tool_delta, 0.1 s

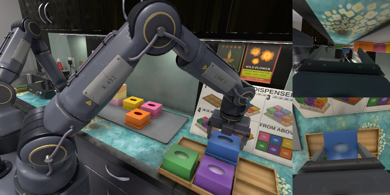R 304 350 493, 17 95 26, 84 0 -54, 100. L -298 392 758, 74 47 -48, 54 0 84, 110. Base. Camera 462, 1 36 93, 100 -3 0

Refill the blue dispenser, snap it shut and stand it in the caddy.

R491501525500500500486 L500500500 B500500500
